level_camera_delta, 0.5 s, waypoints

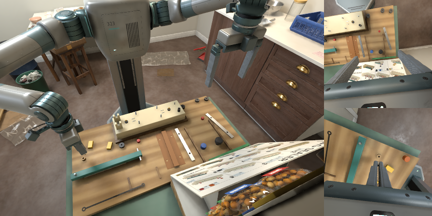R -322 603 323, 0 100 0, -57 0 82, 5. L 223 344 460, 0 100 0, 93 0 36, 128. Base. Camera 688, 0 73 68, 100 0 0

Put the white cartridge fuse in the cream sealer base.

R623460567500500500495 L501500500 B500500500
